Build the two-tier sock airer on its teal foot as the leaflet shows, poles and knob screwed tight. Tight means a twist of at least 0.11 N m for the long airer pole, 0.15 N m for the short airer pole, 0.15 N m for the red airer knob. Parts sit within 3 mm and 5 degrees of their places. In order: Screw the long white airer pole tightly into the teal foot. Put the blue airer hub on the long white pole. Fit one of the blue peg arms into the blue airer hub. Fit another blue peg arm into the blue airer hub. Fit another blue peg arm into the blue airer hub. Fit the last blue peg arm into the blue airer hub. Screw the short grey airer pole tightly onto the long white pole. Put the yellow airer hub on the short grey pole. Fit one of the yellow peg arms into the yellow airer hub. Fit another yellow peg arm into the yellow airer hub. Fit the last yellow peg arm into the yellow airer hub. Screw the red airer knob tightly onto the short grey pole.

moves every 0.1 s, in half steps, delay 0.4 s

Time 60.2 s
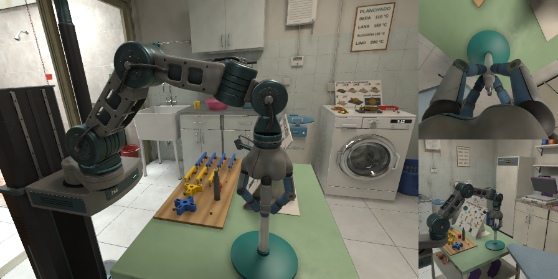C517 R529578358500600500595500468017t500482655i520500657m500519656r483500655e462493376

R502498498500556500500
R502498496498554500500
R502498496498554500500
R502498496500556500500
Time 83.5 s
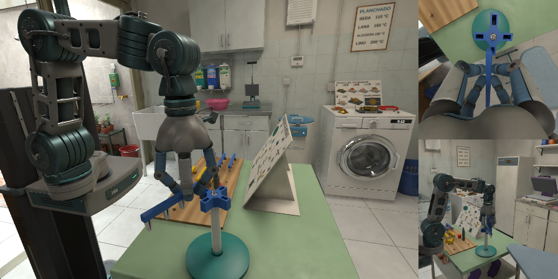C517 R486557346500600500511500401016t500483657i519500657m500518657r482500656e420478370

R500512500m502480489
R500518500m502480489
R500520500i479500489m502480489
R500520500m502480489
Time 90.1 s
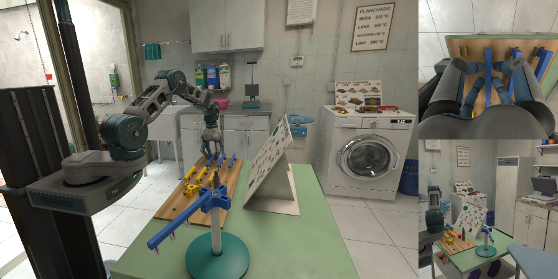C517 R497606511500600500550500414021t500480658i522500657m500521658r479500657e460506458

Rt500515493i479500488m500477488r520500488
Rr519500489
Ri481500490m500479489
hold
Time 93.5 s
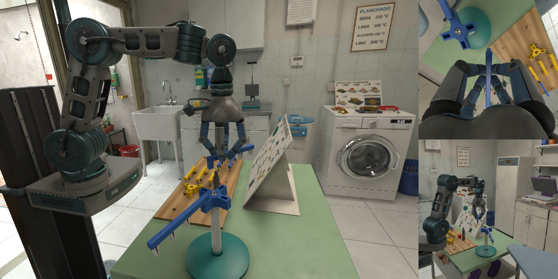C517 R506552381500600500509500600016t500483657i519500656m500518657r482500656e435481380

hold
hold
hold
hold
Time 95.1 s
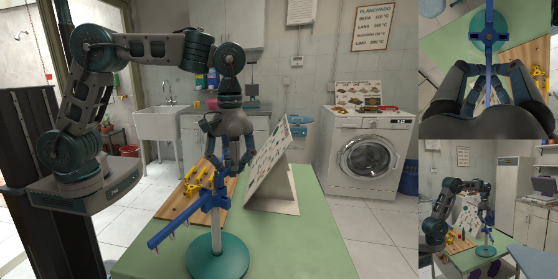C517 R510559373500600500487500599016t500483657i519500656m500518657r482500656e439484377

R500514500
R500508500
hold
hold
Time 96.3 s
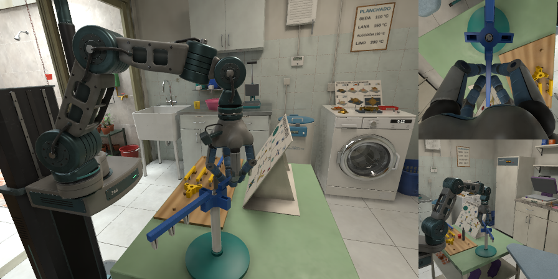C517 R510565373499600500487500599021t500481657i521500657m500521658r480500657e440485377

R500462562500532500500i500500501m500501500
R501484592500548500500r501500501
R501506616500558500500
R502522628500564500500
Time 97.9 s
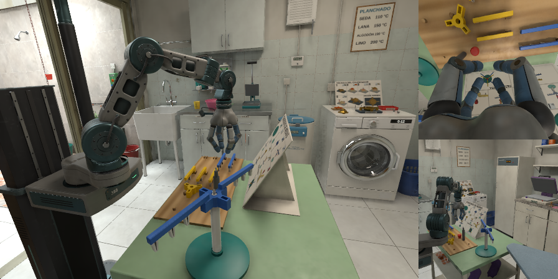C517 R510574458500600499598500518037t500472657i528500658m500528658r472500658e453487416

R501540614500566498500e524542586
R499540600502566500500e523544574
R502538584502568500500
R503538572502568498500
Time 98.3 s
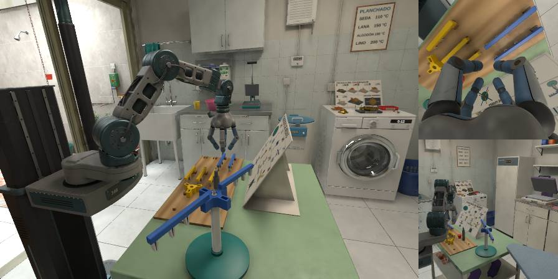C517 R510582482499600499597501474038t500471657i528500658m500528658r472500658e460494436

R501536556500560498500
R502534538500550498500
R502530522502536498500
R501522512502522498500
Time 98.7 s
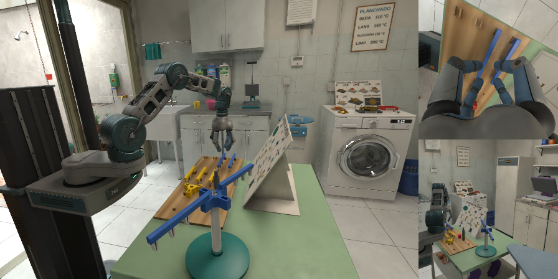C517 R510591501499600500573500431039t500471657i529500658m500529658r471500658e464502451

R498512504502510500500
hold
hold
hold
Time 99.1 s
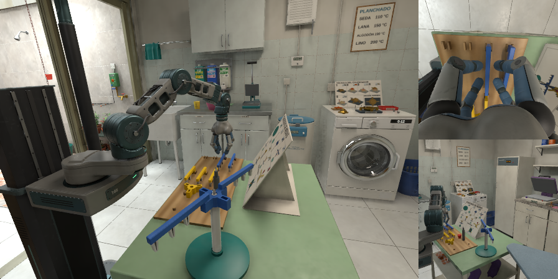C517 R510597507500600500551500414039t500471657i529500658m500529658r471500658e465506457

R500500500
hold
R500504500
R500520500
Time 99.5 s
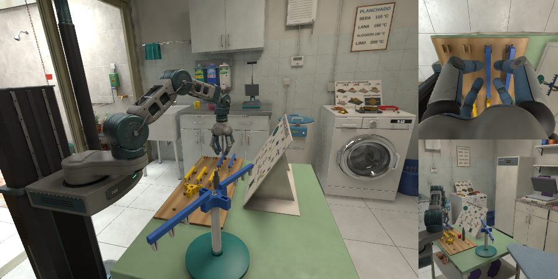C517 R510598507500600500550501413039t500471657i529500658m500529658r471500658e465506457

R500536498498498498500
R500538498
R500528500t500506500i493500500m500494500r507500500
R500516500t500512500i487500500m500487500r513500500
R500506500t500512500i487500500r513500500
Rt500502500i496500499m500497499r504500499
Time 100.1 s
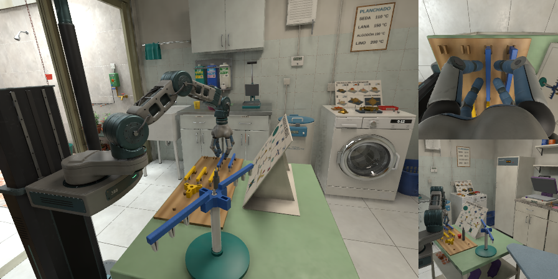C517 R510603507500600500551499414039t500471657i529500658m500529658r471500658e466509458

Rt500505497i490500495m500491495r510500495
Rt500510493i483500489m500483490r517500489
Rt500513493i479500488m500480489r521500488
hold
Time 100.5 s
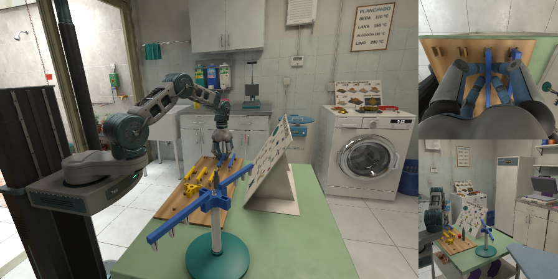C517 R510606507500600500551499414020t500481658i520500659m500520658r480500659e466510459

Ri481500490
hold
hold
R500480500502500502500
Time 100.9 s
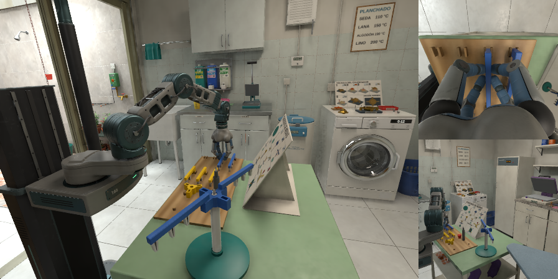C517 R510606507500600500551499414017t500482656i518500656m500518656r482500657e466510459

R500460498
R501436494500496500500
R501420486500492500500
R501402470500488500500e484460459
R501394448500486502500
R501398426498482502500
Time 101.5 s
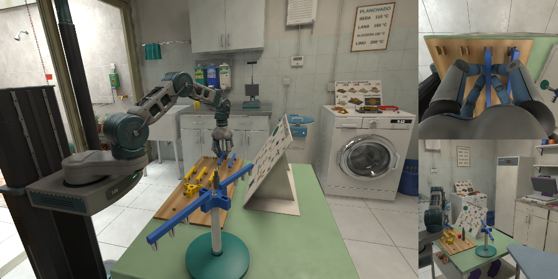C517 R510598507500600500552500414017t500482656i518500656m500518656r482500657e465506456

R503412407498478500500
R504430391500476500500
R503444379500476502500
R504458373498478502500
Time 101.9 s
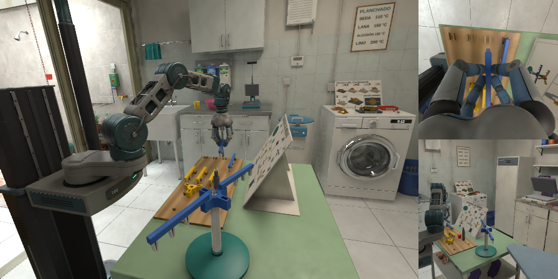C517 R510579499500600501558501419017t500482656i518500656m500518656r482500657e461496445

R504466373498478502500
R504470371498478500500
R504470369498476500500
R504470371498476502500
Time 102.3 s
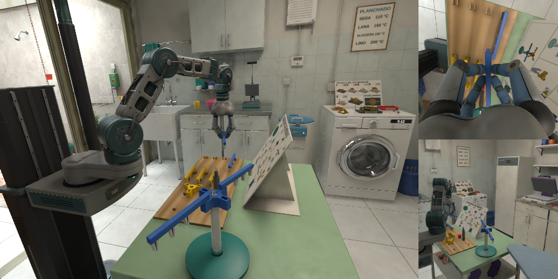C517 R511565476500600501572501430017t500482656i518500656m500518656r482500657e456487427

R504470371500478502500
R504472371500478500500
R504472369498478500500e476496436
R504470371498478500500
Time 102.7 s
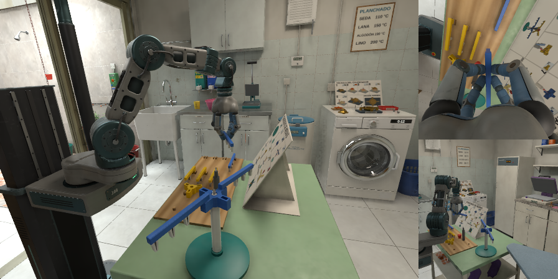C517 R512559448500600501582500443017t500482656i518500656m500518656r482500657e449482410

R504470371500478500500
R504470373500478500500
R504472373498478500500
R504472371498478500500
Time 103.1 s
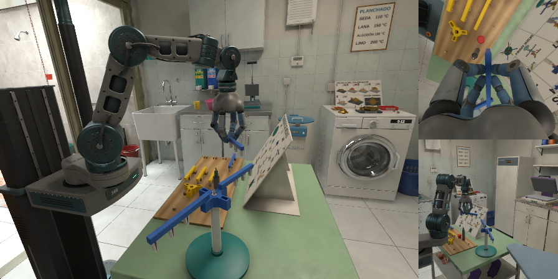C517 R513553421500600501591500458017t500482656i518500656m500518656r482500657e444481396

R504472373498478500500
R504478375500478500500
R505486379500478500500
R503500387498478500500
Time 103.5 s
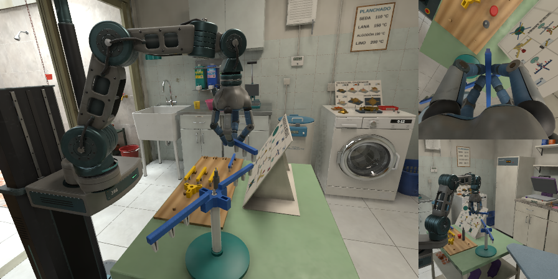C517 R514546393500600501596500474017t500482656i518500656m500518656r482500657e442481386

R503514401498478500500
R503530423500478500500e510530455
R503544443500478500500
R503548464500482500500
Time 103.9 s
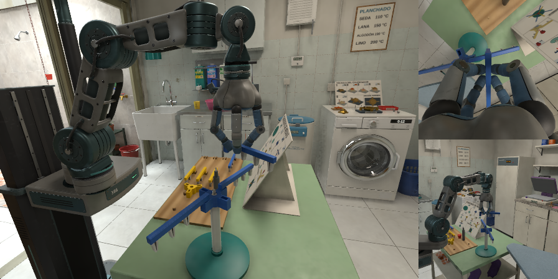C517 R515543367500600501600500490017t500482656i518500656m500518656r482500657e444484376

R502544482498486498500
R502534496498490498500
R500524500
R500514500
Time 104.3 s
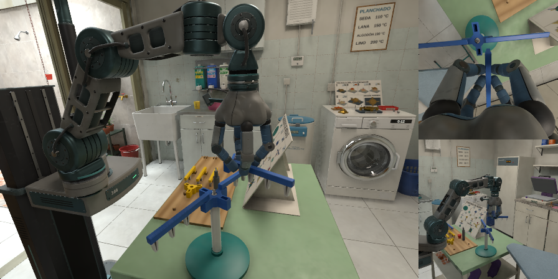C517 R515550352499600501600501507017t500482656i518500656m500518656r482500657e446489368

R500506500500500500500
hold
hold
hold
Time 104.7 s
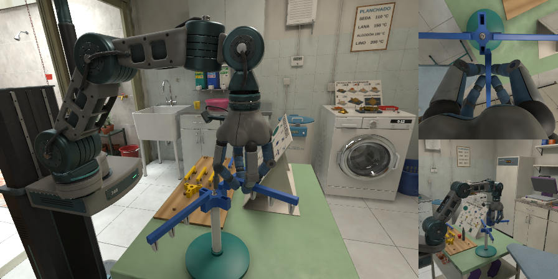C517 R515557350500600500599500512017t500482656i518500656m500518656r482500657e445490368

R493500495500502500500
R489502487500504500500
R489506485
R491508491
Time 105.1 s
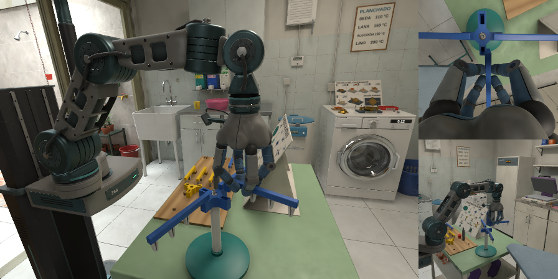C517 R515557350500600500599500512017t500482656i518500656m500518656r482500657e445490368

R496508496
R498506498
R500508500
R500512500t500510495i482499490r518499490
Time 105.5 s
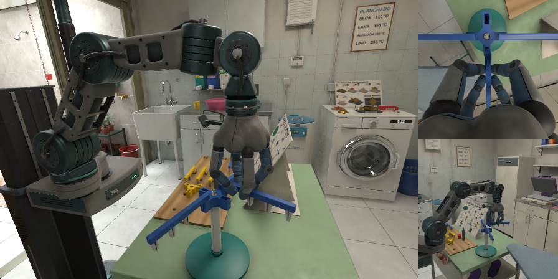C517 R513559348500600500599500510017t500482656i518500656m500518656r482500657e444490367

R500516500
R500520500i482499490r519499490
R500520500i482499490r519499490
R498518500i482499490r519499490
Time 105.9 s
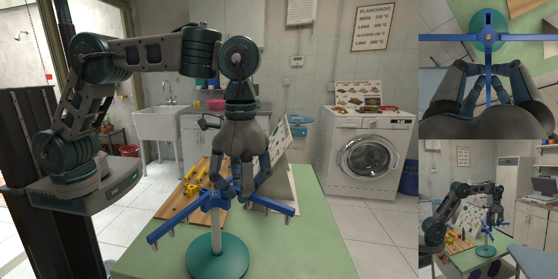C517 R513560347500600500599500510017t500482656i518500656m500518656r482500657e444490367

R498512500i482499490r518499490
R500506500i482499490r518499490
Ri482499490r518499490
Ri482499490r518499490
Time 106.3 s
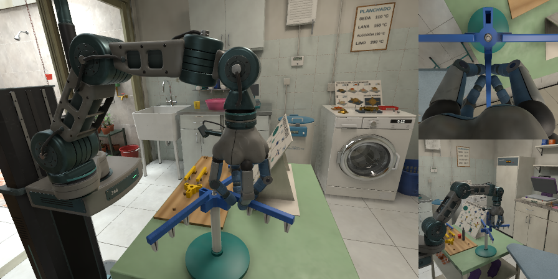C517 R513565347500600500599500510017t500482656i518500656m500518656r482500657e444491367

R500500500i482499490r518499490
Ri482499490r518499490
Rt500508496i486499493m500486493r514499493
R500502500t500503499i495500498m500495498r505500498
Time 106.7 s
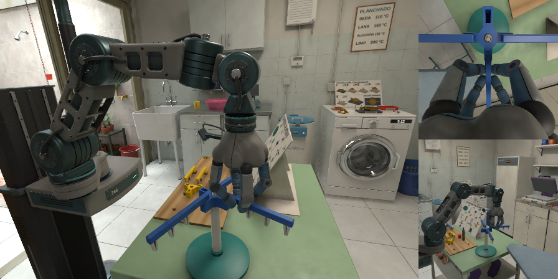C517 R513566347500600500599500510017t500482656i518500656m500518656r482500657e444491366

Rt500499500i501500500m500501500r499500500
Rt500497500i503500500m500503500r497500500
R500496500t500495500i505500500m500505500r495500500
R498480500t500493501i507500500m500506500r492500500
R500462502t500492501i507500500m500507500r492500500
R501440508500502498500t500496501i504500500m500504500r496500500
R502428520500506500500
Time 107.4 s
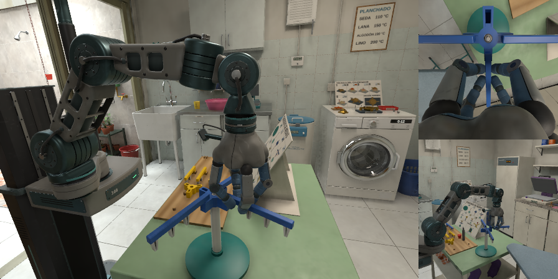C517 R513566347500600500599500510022t500480656i520500657m500521657r480500657e444491366

R503432548500512500500
R507448578500516500500m500501500
R508474608500518502500
R508500626500522502500e501490548
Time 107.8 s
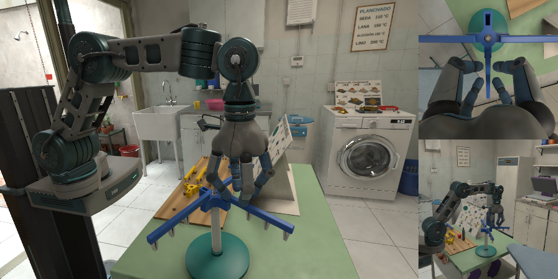C517 R513556349500600500600500509036t500472657i527500657m500527657r473500657e443488368

R509520634500524500500e502496546
R508530632500524500500
R508534632500524500500
R510536632500524500500t500499500i501500500r499500500
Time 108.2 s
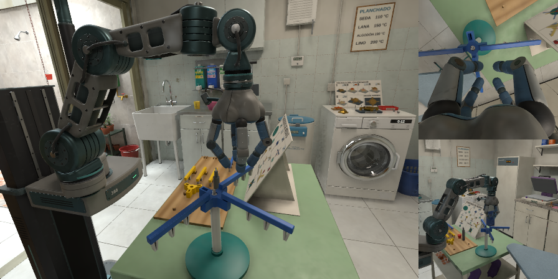C517 R514547367500600500600500497036t500473657i527500657m500528657r473500657e442485377

R508536630502524500500
R508538630502524500500
R508538630502524500500
R508538632500524500500
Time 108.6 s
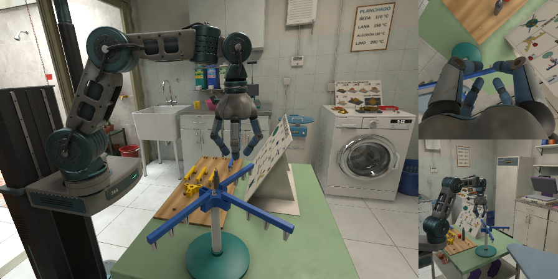C517 R516554395500600499598500479036t500473657i527500657m500528657r473500657e445484388

R508536630500524500500
R510536630502524498500e536528567
R508538630502524498500
R508538630502524500500
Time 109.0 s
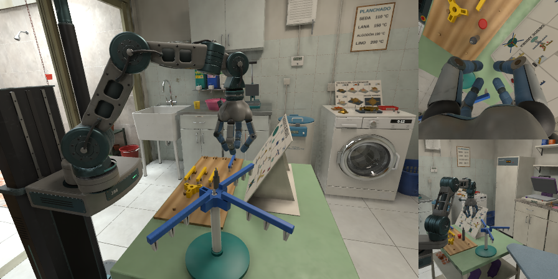C517 R518562423500600500592500462037t500472657i528500657m500528657r472500657e451486401

R510536632502524500500
R510538632500524498500t500499500i501500500m500501500r499500500
R508538628500524498500
R508540624502524498500
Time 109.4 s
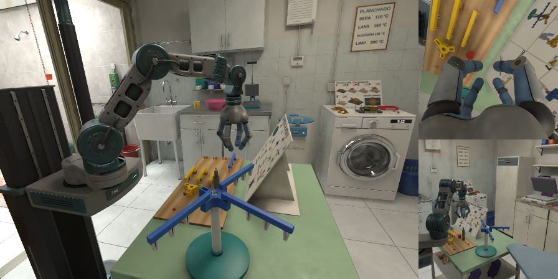C517 R519570451500600500584500446037t500472657i528500657m500528657r472500657e459492417

R509544612502524498500
R507546598502524498500e523552574
R506548580502522500500
R506548562500522500500i501500500
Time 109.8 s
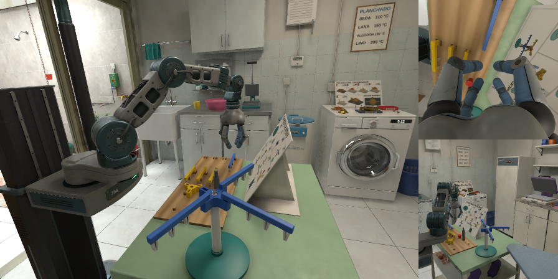C517 R521578478499600499573500431039t500471657i528500657m500529657r471500657e467501437

R504546544500520498500
R501544530502516498500
R501534514502512498500
R502524504
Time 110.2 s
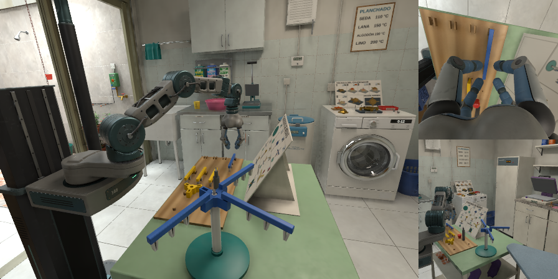C517 R522588498499600500560500420039t500471657i529500657m500529657r471500657e471511451

R500514502
R500506500
hold
R502500498500502500500
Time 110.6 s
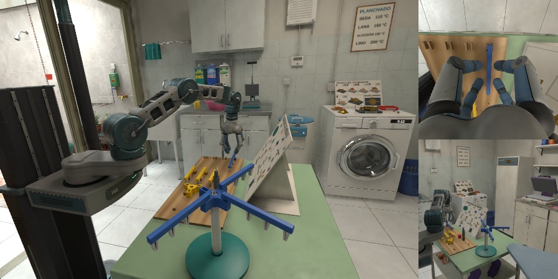C517 R523596504500600500551500414039t500471657i530500657m500529657r471500657e472515455

hold
hold
R500518500
R502536498
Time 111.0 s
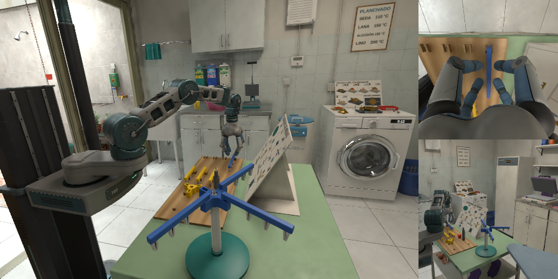C517 R523598504500600500551500414039t500471657i530500657m500529657r471500657e472515455

R502540498
R502528500502502500500t500506500i495500500m500496500r505500500
R500516500t500512500i489500500m500490500r511500500
R500506500500500500500t500512500m500490500r511500500
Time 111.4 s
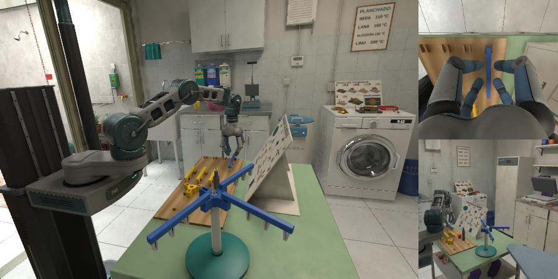C517 R523600504500600500550500413039t500471657i530500657m500529657r471500657e473517456

Ri489500500m500489500r511500500
Rt500500499i499500500m500499500r505500500
Rt500504498i496500498m500497498r504500498
Rt500509495i488500493m500489493r511500493
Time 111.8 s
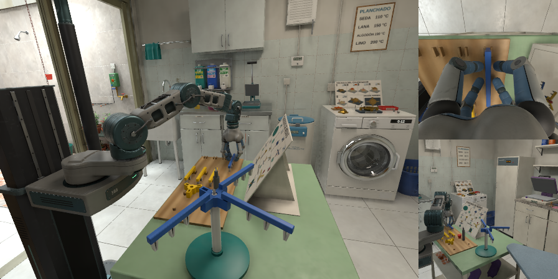C517 R523606503500600500549500413026t500478658i524500657m500524657r477500657e473519456

Rt500514493i480500489m500481490r519500489
Rt500514493i480500489m500480489r519500489
Rm500481490
hold
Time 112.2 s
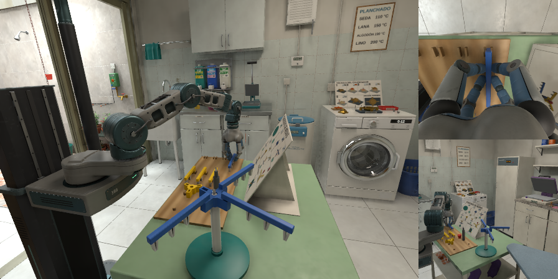C517 R523606504500600500550500413020t500481657i521500658m500521657r481500658e473519456

Rt500512494
hold
R500496498
R500482498
R497464492500502500500
R491452471500510500500
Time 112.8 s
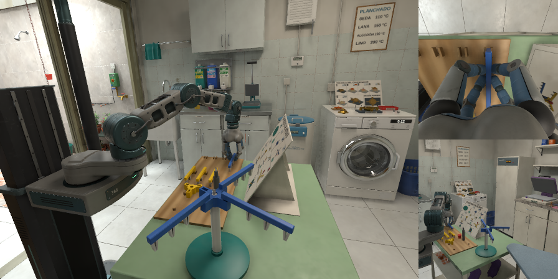C517 R523606504500600500550500413017t500483656i519500656m500519656r483500656e473519456

R485448445500518500500
R478446418500528500500e473442426
R470446398500538500500e465440411
R467448387500544502500
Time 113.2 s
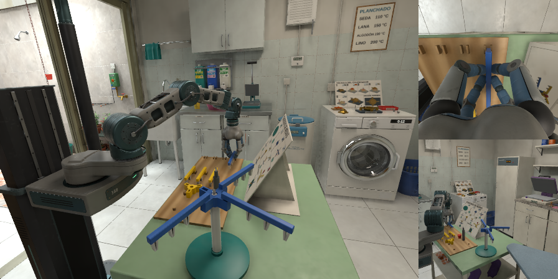C517 R522599501500600500547500412017t500483656i519500656m500519656r483500656e472514453

R467450383500546502500
R467454381498548502500
R464456379498548502500
R464456379498546502500
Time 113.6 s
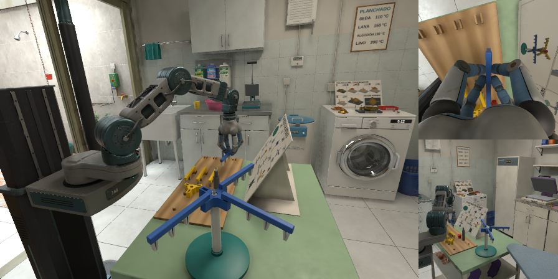C517 R517588481501600501523501403017t500483656i519500656m500519656r483500656e465501435

R464456379500546502500
R466456379500548502500
R466456377498548502500
R466456379498548502500
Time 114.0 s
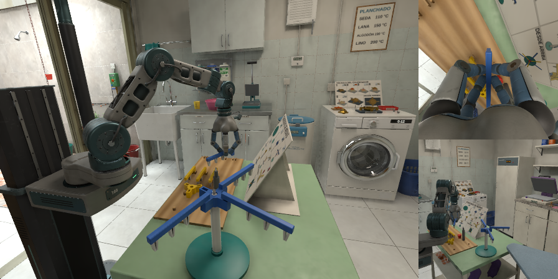C517 R510579456501600500489500401017t500483656i519500656m500519656r483500656e454489416

R467456381498548502500
R466456379500548502500
R466456379500548502500
R467456381498546502500
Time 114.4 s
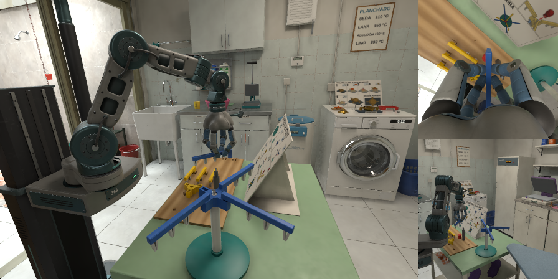C517 R503569430501600500455501411017t500483656i519500656m500519656r483500656e441481399

R467460387498546502500e447494455
R472466394500548502500e456498460
R475472402500548502500e463498469
R478480418498546502500e472496477
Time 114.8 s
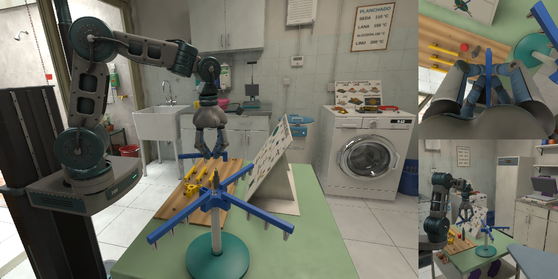C517 R496560405501600500427501431017t500483656i519500656m500519656r483500656e427477387

R479488430498546502500t500511495m501481490e476498482
R482498441500542500500i480500489m501481490
R488508453500534500500m501481490
R493514473498524500500m501481490
